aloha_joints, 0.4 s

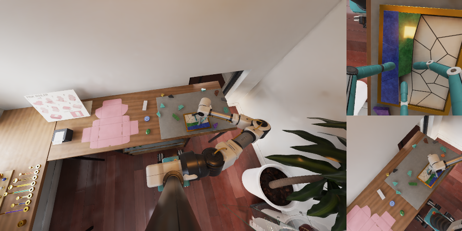R joints 62 72 -85 128 76 -83 81, 384 -329 912, -13 -1 -99, 90 -41 -12, 42, tips 0 -28 199, 24 14 200, -24 14 199. Torso joints 468. Base. Camera 35 -20 1970, 40 -6 -92, -17 -99 0
[1.082, 1.262, -1.475, 2.230, 1.326, -1.451, 1.407, 0.24, 0.000, -0.028, 0.199, 0.024, 0.014, 0.200, -0.024, 0.014, 0.199, 0.468, 0.000, 0.000, 0.000]

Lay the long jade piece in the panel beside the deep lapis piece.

[1.095, 1.253, -1.471, 2.236, 1.335, -1.465, 1.414, 0.25, 0.000, -0.030, 0.199, 0.025, 0.015, 0.200, -0.026, 0.015, 0.199, 0.468, 0.000, 0.000, 0.000]
